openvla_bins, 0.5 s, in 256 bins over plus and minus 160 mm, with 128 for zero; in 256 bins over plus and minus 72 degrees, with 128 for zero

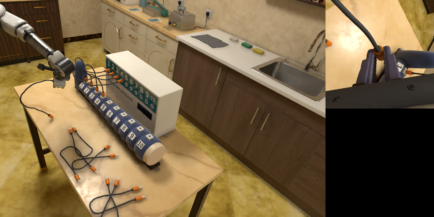R -539 -138 1184, -55 17 82, -5 -98 17, 14. Base. Camera 1687, 13 -79 -59

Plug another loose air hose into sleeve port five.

187 167 98 102 142 190 0 128 128 128
